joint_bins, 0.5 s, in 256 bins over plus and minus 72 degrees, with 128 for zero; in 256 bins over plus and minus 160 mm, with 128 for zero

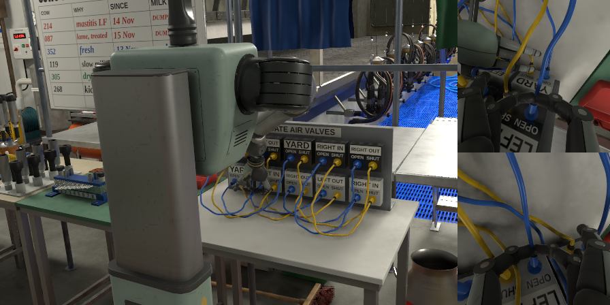R joints 77 -14 -119 45 -41 -6 68, 656 154 39, 38 23 -90, 1 97 25, 0, tips 0 -11 129, 23 77 145, 0 6 132, -23 78 145. L joints 88 51 -103 86 -51 3 42, 654 266 166, 31 -29 -91, -5 95 -32, 0, tips 0 10 128, 23 -78 145, 0 -5 131, -23 -78 145. Torso joints 797. Base. Camera -842 -633 668, 83 49 -27, 50 -87 -6

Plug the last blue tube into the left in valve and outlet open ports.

128 130 129 130 130 123 126 0 128 128 128 128 128 128 128 128 128 128 128 128 128 127 128 126 127 129 127 1 128 129 129 128 128 128 128 127 130 128 127 127 128 128 128 128
